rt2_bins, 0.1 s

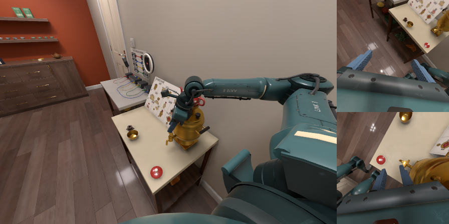R 408 -261 252, 24 27 -93, 74 -67 0, 36. L 389 352 347, 53 -48 -70, -67 -74 0, 110. Base. Camera 103 -48 601, 68 -44 -58, -55 -84 0

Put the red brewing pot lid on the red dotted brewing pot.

0 123 135 113 131 126 128 171 128 128 128 128 128 128 0 128 128 128
